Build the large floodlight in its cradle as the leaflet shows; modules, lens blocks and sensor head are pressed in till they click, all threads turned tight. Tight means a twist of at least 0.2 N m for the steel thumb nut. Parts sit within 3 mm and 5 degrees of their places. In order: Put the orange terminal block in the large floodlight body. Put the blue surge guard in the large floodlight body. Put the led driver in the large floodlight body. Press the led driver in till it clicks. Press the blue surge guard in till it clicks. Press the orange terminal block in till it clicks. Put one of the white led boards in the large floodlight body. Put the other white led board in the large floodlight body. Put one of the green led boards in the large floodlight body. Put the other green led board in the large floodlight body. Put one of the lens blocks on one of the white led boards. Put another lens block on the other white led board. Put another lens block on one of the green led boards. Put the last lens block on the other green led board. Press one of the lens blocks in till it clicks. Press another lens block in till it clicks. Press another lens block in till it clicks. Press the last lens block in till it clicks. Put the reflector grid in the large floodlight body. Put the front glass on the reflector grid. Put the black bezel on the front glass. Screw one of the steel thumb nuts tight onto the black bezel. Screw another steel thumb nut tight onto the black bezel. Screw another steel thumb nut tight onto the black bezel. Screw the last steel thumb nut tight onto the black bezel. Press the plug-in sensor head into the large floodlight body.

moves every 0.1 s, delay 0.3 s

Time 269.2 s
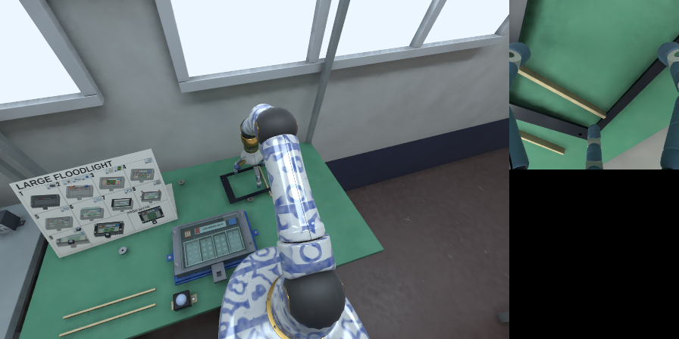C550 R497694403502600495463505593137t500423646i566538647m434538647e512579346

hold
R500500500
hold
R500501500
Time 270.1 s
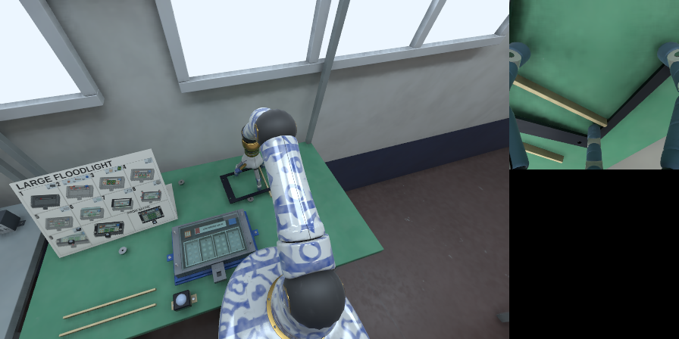C550 R497697404502600497464504593137t500423646i566538647m434538647e511581347

R500504500500500500500
R500500500i499500500
hold
hold
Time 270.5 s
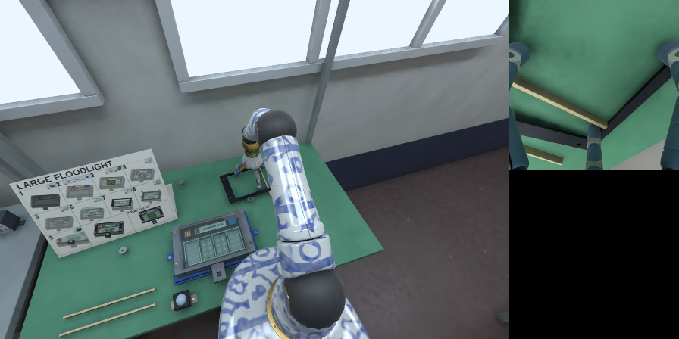C550 R497698404501600497464503593138t500423646i567538647m434538647e512581347

hold
hold
hold
Rt500496501i504502501m496502500
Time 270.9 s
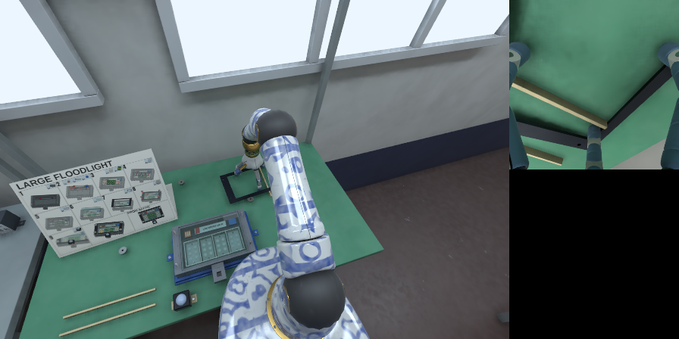C550 R497698404501600497464503593138t500423646i566538646m434538647e512581347

R499502501t500490498i510506498m492505498
R499503502t500486494i516509492m488507494
R499503502t500483490i520512486m486508490
R498503502t500482488i521514482m484510487
R498503502t500479486i519515482m484512486
R499502502t500477484i516514483m484514485
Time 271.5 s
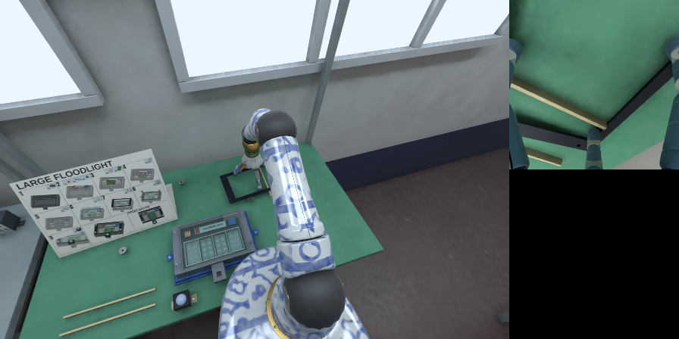C550 R497699404501600497464503593142t500416645i575541645m426541645e512582347

R499502503t500474482i513513485m484516485
R499503502t500478484i506509491m485517485
Rt500498499i500502499m496506497
Rt500507506i495497504m504499503
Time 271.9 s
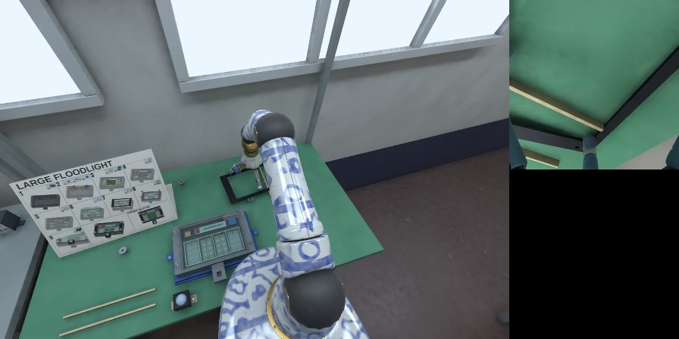C550 R496700405502600496464504593142t500403635i589550633m415544636e511584348

R500501500t500510508i492494506m509496506
R501502500m510494506
R500503499t500506504i494496504m510494506
R500503499t500497499i504502497m499501499
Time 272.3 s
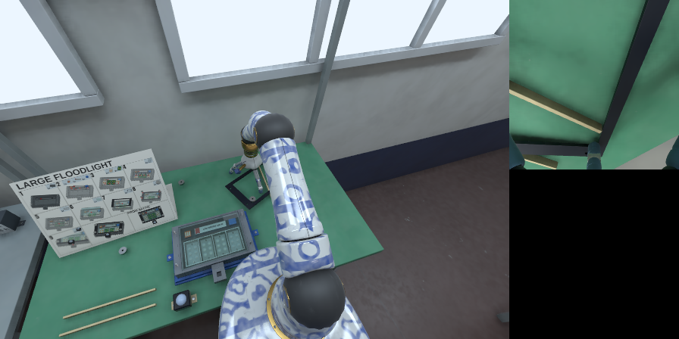C550 R496700406501600497464504593142t500398632i586551635m413550635e511584348

Ri505503496
Ri506503496m498501499
Ri505502496
R501502500i502501499
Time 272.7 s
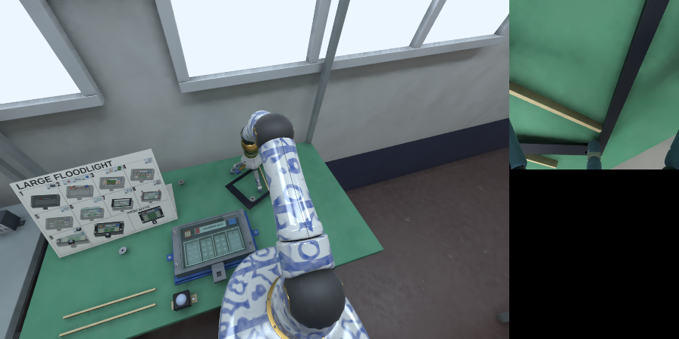C550 R496701406502600498464503593142t500403636i583548637m414550635e510584348

R501502500i499500501
R501502500m501499501
Rm502499501
R501503500i498499501
Rm503498502
R500503500499500501500
